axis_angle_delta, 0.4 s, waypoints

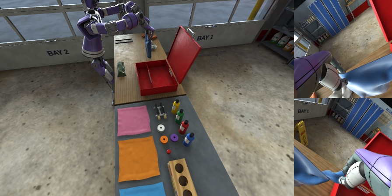R 564 -242 1171, 0 1 -100, 100 0 0, 0, tips 14 42 123, 17 53 124, 6 45 63, -10 43 56. L 564 -18 1173, 0 1 -100, -100 1 0, 0, tips 17 -42 123, 21 -52 124, 6 -45 63, -10 -43 56. Base. Camera 312 -1496 1734, 10 64 -76, 98 -18 -2

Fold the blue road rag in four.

right position: -0.5 0.3 -2.1; rotation: 0.98 -0.10 -0.15 9.7; thumb: 0.3 1.5 -0.6; index: 0.3 -1.5 -0.7; middle: 0.0 0.0 0.0; ring: 0.0 0.0 0.0
left position: -0.4 -0.6 1.4; rotation: -0.47 -0.53 0.71 0.7; thumb: 0.1 -1.4 -0.6; index: -0.2 1.5 -0.7; middle: 0.0 0.0 0.0; ring: 0.0 0.1 0.1
base: 0.0 0.0 0.0
